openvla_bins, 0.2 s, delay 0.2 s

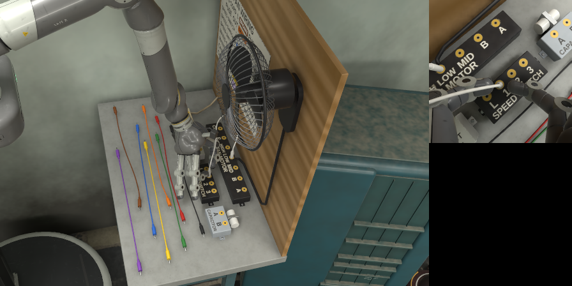R -15 87 1506, 42 78 46, -49 62 -61, 20, tips 0 -22 158, 30 123 158, 0 20 160, -30 122 159. Base. Camera 1211, 7 -68 -73

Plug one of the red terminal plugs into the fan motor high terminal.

126 123 125 128 128 128 34 128 128 128 128 128 128 128 128 128 128 128 128 128 128 128
